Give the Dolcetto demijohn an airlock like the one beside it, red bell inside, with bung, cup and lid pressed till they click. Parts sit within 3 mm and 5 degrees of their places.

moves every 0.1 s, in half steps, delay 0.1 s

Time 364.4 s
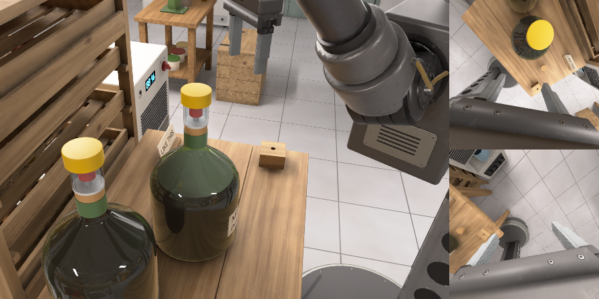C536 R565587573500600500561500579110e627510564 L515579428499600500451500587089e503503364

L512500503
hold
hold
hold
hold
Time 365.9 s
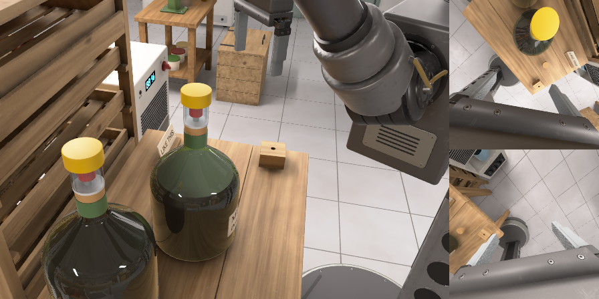C536 R565587573500600500561500579110e627510564 L518578428500600500451500587109e503503365

done
